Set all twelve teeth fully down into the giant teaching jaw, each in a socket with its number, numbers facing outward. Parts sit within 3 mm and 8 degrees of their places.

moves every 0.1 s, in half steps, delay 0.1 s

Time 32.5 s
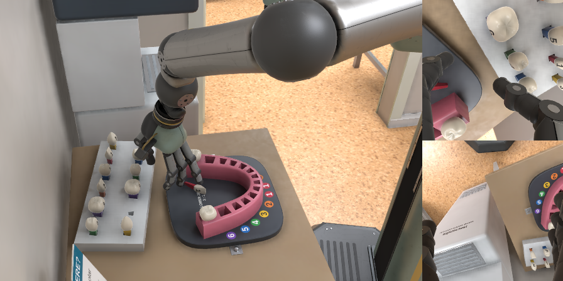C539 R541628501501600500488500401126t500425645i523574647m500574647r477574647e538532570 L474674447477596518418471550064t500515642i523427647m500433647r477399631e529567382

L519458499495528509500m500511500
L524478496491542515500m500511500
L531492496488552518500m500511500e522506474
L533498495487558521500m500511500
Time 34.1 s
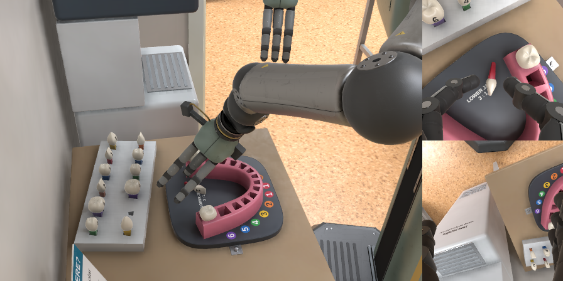C539 R541628501501600500488500401126t500425645i523574647m500574647r477574647e538532570 L498673443460587530556497583025t500521644i523399630m500478646r477398630e552573360

Lt500503501
L503498501
hold
L503500501
L503506501
L504514500499500503500
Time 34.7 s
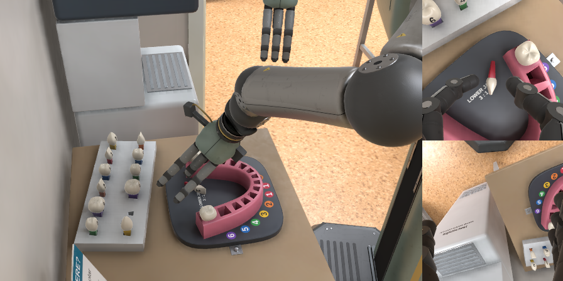C539 R541628501501600500488500401126t500425645i523574647m500574647r477574647e538532570 L498674443460587530558498582030t500524645i523398629m500477647r477399630e553573360

L505526502
L505538502498502501500
L505546502496502502500e477516518
L505544502e467500524
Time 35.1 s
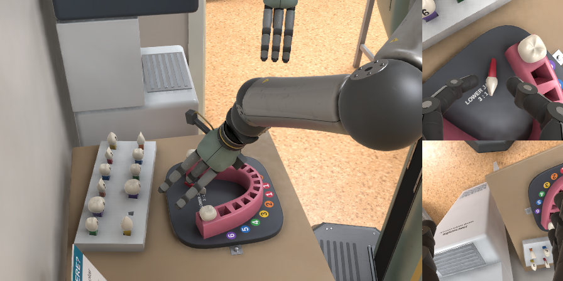C539 R541628501501600500488500401126t500425645i523574647m500574647r477574647e538532570 L499680443460587530558499581030t500524645i523398629m500477647r477399630e551576361

L505532502499500503500e469492524
L504518500e478490515
Le489494509
L503500501
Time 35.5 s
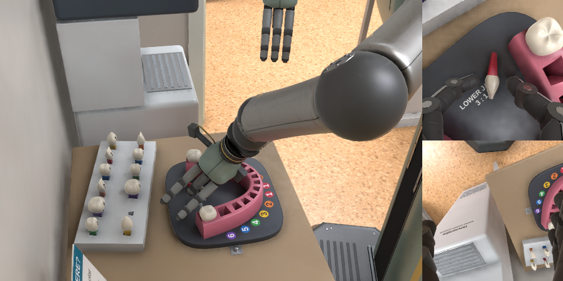C539 R541628501501600500488500401126t500425645i523574647m500574647r477574647e538532570 L499687443459586528559501581030t500524645i523398629m500477647r477399630e546575365

hold
hold
L503502501
L503506501
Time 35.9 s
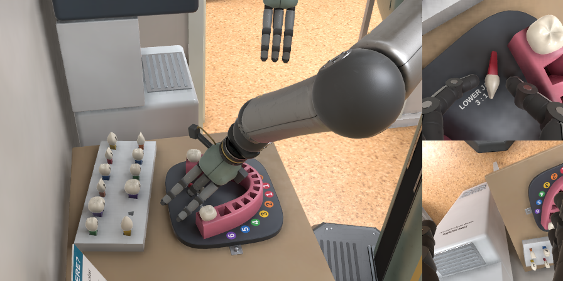C539 R541628501501600500488500401126t500425645i523574647m500574647r477574647e538532570 L499688443459586529559501581030t500524645i523398629m500477647r477399630e545575365

hold
L503500501
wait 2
L501502502
L501504502e490496506
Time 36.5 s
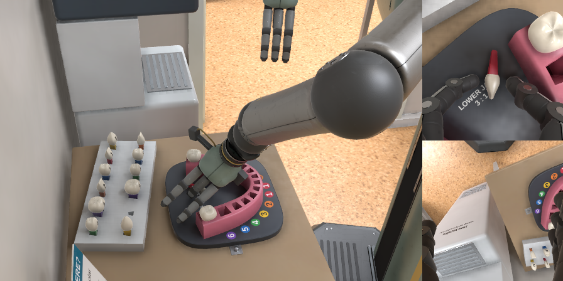C539 R541628501501600500488500401126t500425645i523574647m500574647r477574647e538532570 L499689443459586528559501581030t500524645i523398629m500477647r477399630e545576365

hold
hold
L503506501t500499500m500502500
L503508501t500495500m500505500
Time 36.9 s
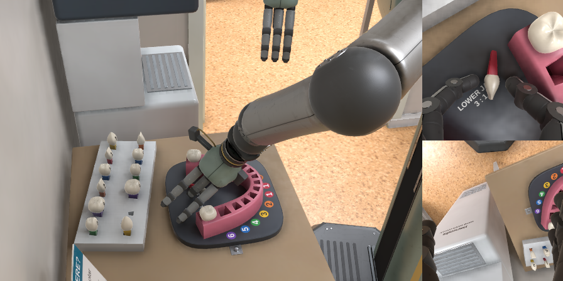C539 R541628501501600500488500401126t500425645i523574647m500574647r477574647e538532570 L499689443459586529559501581029t500524645i523398629m500477647r477399630e544575366

L502508499
Lm500505500
Lt500496500m500505500
Lt500496500m500505500
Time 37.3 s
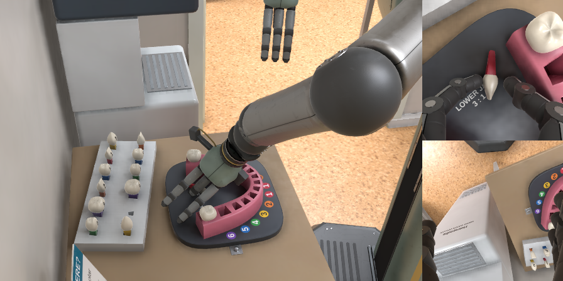C539 R541628501501600500488500401126t500425645i523574647m500574647r477574647e538532570 L500689443459586530559500581022t500522645i523398629m500482647r477399630e544575366

Lt500495500m500505500
Lm500505500
Lt500495500m500505500
Lt500495500m500505500
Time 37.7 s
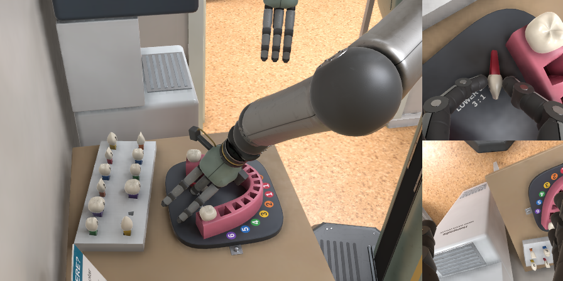C539 R541628501501600500488500401126t500425645i523574647m500574647r477574647e538532570 L500689443459586530559500581015t500520645i523398629m500487647r477399630e544575366

L500506496t500496499m500506498r500499499
L500504496t500487495i500504503m500519490r500501501
L501502497t500478490i500506505m500530482r500504504
L502500499t500476488i500506505m500532479r500507506
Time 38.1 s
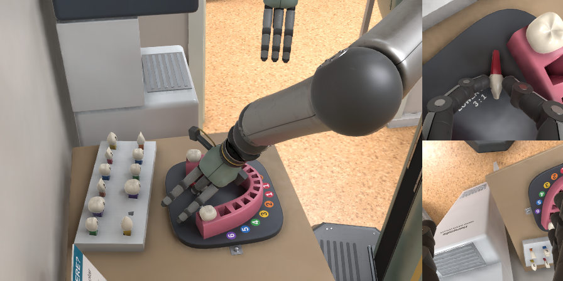C539 R541628501501600500488500401126t500425645i523574647m500574647r477574647e538532570 L500689443459586529559500581011t500519645i523399630m500491646r477399631e544575366

Lt500476489i500506505m500532480r500508506
Li500506505
L503498501498500501500t500482492i500507504m500525486r500506504
Lt500489496i500507504m500517492r500507504
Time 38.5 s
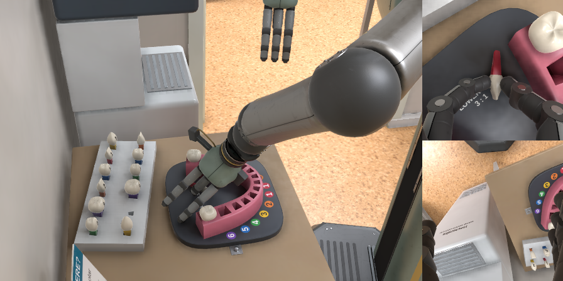C539 R541628501501600500488500401126t500425645i523574647m500574647r477574647e538532570 L499689443459586529559501581009t500517644i523406636m500491646r477407637e544575366

Lt500487495i500507504m500518491r500507504
Lt500485494i500507504m500522488r500507504
Lt500481492i500507504m500527485r500507504
Lt500479491i500507503m500530482r500507504
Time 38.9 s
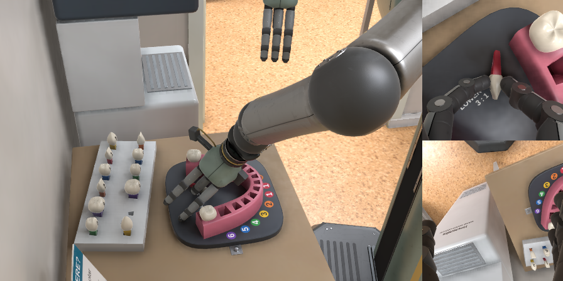C539 R541628501501600500488500401126t500425645i523574647m500574647r477574647e538532570 L499689442458587528559502581009t500518644i523414641m500491646r477411640e544575366

Lt500477489i500506503m500533479
Lr500507504
hold
hold
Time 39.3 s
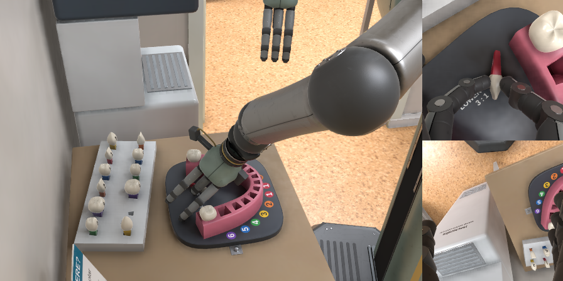C539 R541628501501600500488500401126t500425645i523574647m500574647r477574647e538532570 L499689442458587528559502581008t500517644i523422645m500491646r477413641e544575366

L502498504
L502492504
L501480502e511498491
L502466499t500480491m500530482r500504502e527502481
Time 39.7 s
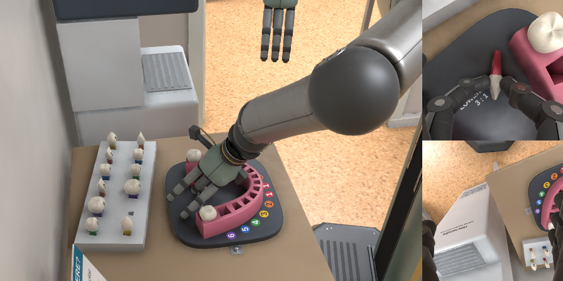C539 R541628501501600500488500401126t500425645i523574647m500574647r477574647e538532570 L500688443458587528559502581008t500517644i523422645m500491646r477416642e544575366

L503442501t500486495i500502501m500522489r500503501e538502472
L503418501t500491497m500515493r500503501e543496467
L504410498502498499500t500489496i500501500m500517492r500503501e540486477
L506414500505494496500t500486494i500499500m500521489
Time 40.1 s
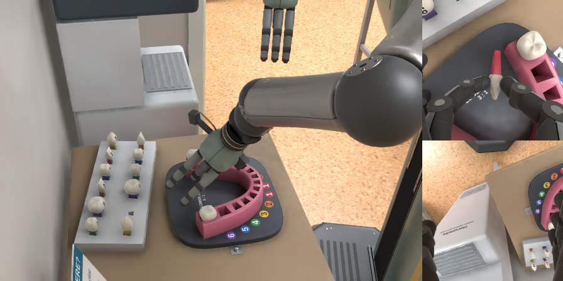C539 R541629501501600500488500401126t500425645i523574647m500574647r477574647e538532570 L500676443458586528559502581009t500518644i523424646m500491646r477421645e552574360

L511438500513484490500t500484493m500524487
L517464500523472486500t500481492m500527485
L524484496534458477500t500483493m500525486
L530496494542450470500t500489496i500501500m500517492r500502501
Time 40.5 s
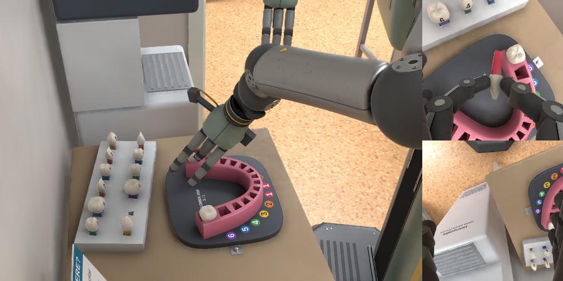C539 R541628501501600500488500401126t500425645i523574647m500574647r477574647e538532570 L502663442460586532548489587009t500517644i523422646m500491646r477422645e560571356

L535498495545446467500r500501500
L533498497544446465500t500487494m500521489
L535500496542446461500t500484493i500499499m500524487r500499500
L533500495542446459500t500482492m500527484
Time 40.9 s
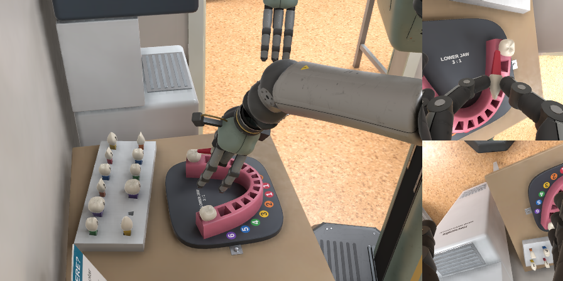C539 R541628500501600500488500401126t500425645i523574647m500574647r477574647e538532570 L509662441466583545504454589009t500517644i523424646m500490646r477424645e572574351

L533500495541448457500t500480491m500530482
L535500495539448454500t500478489m500533479
L535500495539448452500
L535500496539450452500t500478489m500533479
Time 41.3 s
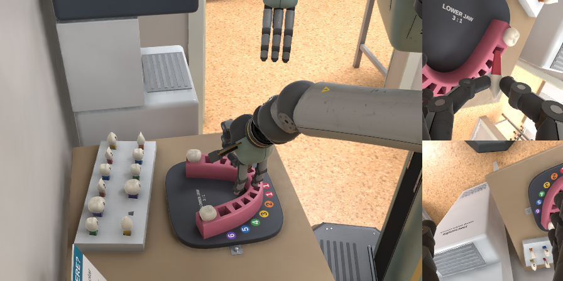C539 R541628501501600500488500401126t500425645i523574647m500574647r477574647e538532570 L516662440471577557453437562008t500517644i523423645m500491646r477422645e583575348

L535500496539452447500
L533498495536454446500
L535502495536456444500
L533504497534458445500
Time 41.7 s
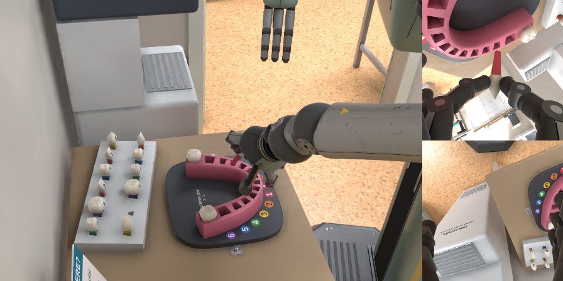C539 R541628501501600500488500401126t500425645i523574647m500574647r477574647e538532570 L523662439477569568414453519008t500516644i523423645m500491646r477422645e591575347

L531506496530462447500
L526508496524470453500
L519508499517480467500
L513506499510488481500
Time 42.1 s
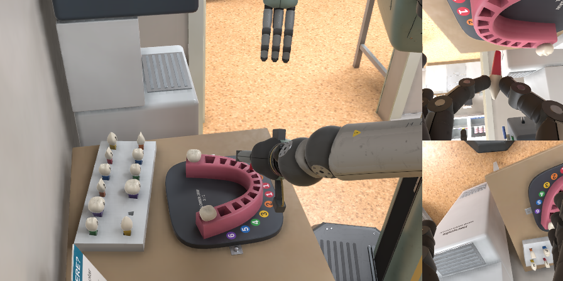C539 R541628501501600500488500401126t500425645i523574647m500574647r477574647e538532570 L530664438482561577402490485008t500516644i523423645m500491646r477422645e595575347

L507500501505494491500t500481491m500530481
Lt500486495i500501501m500522489r500501500
Lt500491497i500502501m500516493
Li500501501
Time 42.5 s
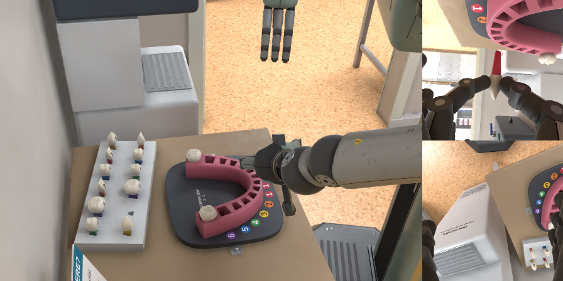C539 R541628501501600500488500401126t500425645i523574647m500574647r477574647e538532570 L531664438483559579402500479009t500517644i523423645m500490646r477423646e595575347

L503500501m500517492
L502508504497504497500i500499500
L502518504495506493500
L502528504496504495500
L501536502
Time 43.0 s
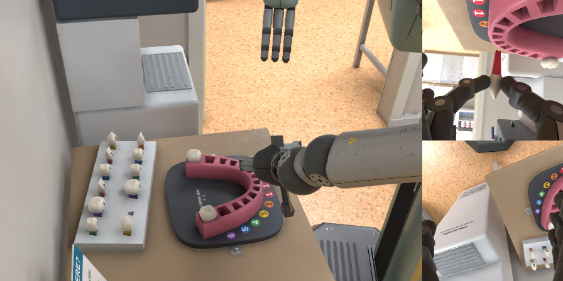C539 R541628501501600500488500401126t500425645i523574647m500574647r477574647e538532570 L531667438486561578402502481009t500517644i523423646m500490647r477423646e592575347

L501538502
L503536501
L503530501500500500500
L503526501
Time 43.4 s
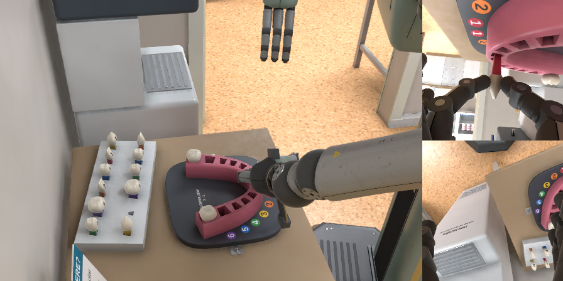C539 R541628501501600500488500401126t500425645i523574647m500574647r477574647e538532570 L531675438487561578402502482009t500517644i523423646m500490647r477423646e585577348

L501522502
L502518504
L503512501
L503508501t500488495m500520489r500499500
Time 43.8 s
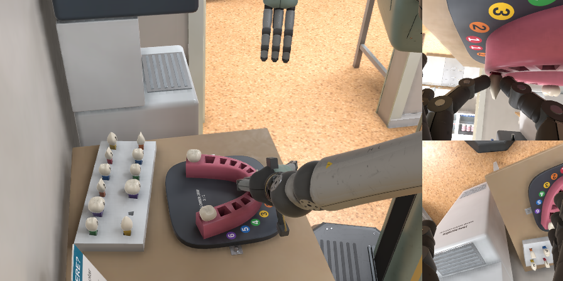C539 R541628501501600500488500401126t500425645i523574647m500574647r477574647e538532570 L531680438487561578402502482009t500517644i523423646m500490647r477423646e581578349

Lt500485494m500524487
Lt500483493m500526485
Lt500481492m500529483
Lt500479490m500532480
Lt500483493m500526486
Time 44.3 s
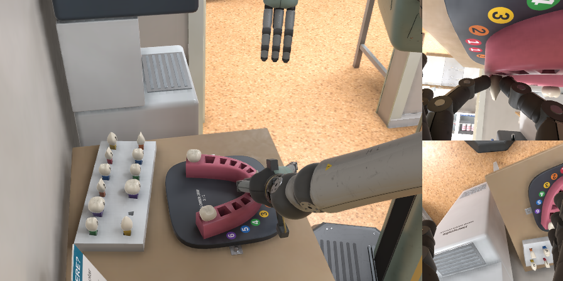C539 R541628501501600500488500401126t500425645i523574647m500574647r477574647e538532570 L531680438487561578402502482008t500517644i523423646m500491646r477422645e580578349

L503504503t500494498m500509496
L503502503t500501500m500499500
L503500503
L503498503t500501500
Lt500501500m500499500
L503494503t500503500m500497500
L503484503t500508500i500492496m500491500r500492496
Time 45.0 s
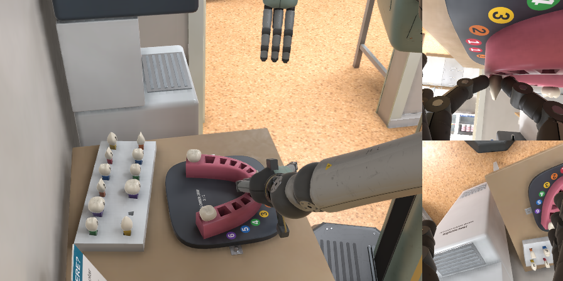C539 R541628501501600500488500401126t500425645i523574647m500574647r477574647e538532570 L531680438487561578402502482012t500519644i523423646m500489646r477422645e581578349

L499470503t500511500i500486492m500488500r500486492
L491452506498494494500t500507500i500481488r500486492
L483442511496488484500t500503500i500485490r500487491
L461456520492476469500t500499500i500489492r500488491
